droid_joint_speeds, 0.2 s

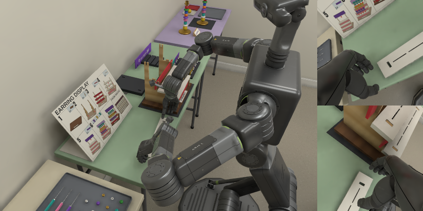R joints 77 27 -103 102 -116 87 -13, 417 -97 61, 7 38 -92, 10 -92 -38, 79, tips 15 0 124, 21 94 125, 4 94 125, -12 94 121, -27 95 107. L joints 70 53 -105 122 31 -66 92, 375 185 48, -15 -7 -99, -99 -7 15, 38, tips 15 -20 124, 21 -74 126, 4 -72 125, -13 -72 121, -27 -76 109. Torso joints 363. Base. Camera 78 832 977, 28 -70 -66, -93 -38 0

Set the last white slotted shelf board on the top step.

[0.00, 0.00, 0.00, 0.00, 0.00, 0.00, 0.00, 0.17, 0.000, 0.000, 0.000, 0.000, 0.000, 0.000, 0.000, 0.000, 0.000, 0.000, 0.000, 0.000, 0.000, 0.000, 0.000, 0.00, 0.00, 0.00, 0.00, 0.00, 0.00, 0.00, 0.74, 0.000, -0.021, 0.000, 0.000, 0.006, 0.000, 0.000, 0.000, 0.000, 0.000, 0.000, 0.000, 0.000, 0.001, 0.004, 0.000, 0.000, 0.000, 0.00]
